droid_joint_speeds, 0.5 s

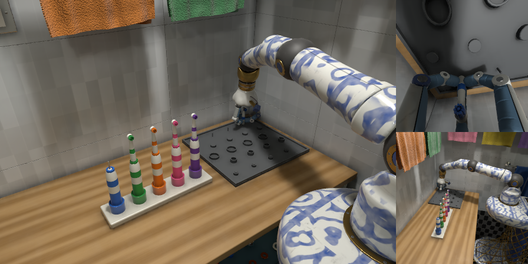R joints 14 76 -18 38 19 61 -70, 698 -231 25, 12 -5 -99, 72 69 5, 8, tips 0 -13 131, 10 6 132, -10 6 131. Torso joints 578. Base. Camera -53 477 567, 72 -48 -50, -56 -83 -2

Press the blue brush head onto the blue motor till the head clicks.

[-0.14, -0.54, 0.00, 0.80, -0.03, -0.24, -0.08, 1.00, 0.000, -0.002, 0.002, 0.000, 0.000, 0.000, 0.000, 0.000, 0.000, 0.000, 0.000, 0.000, 0.000]
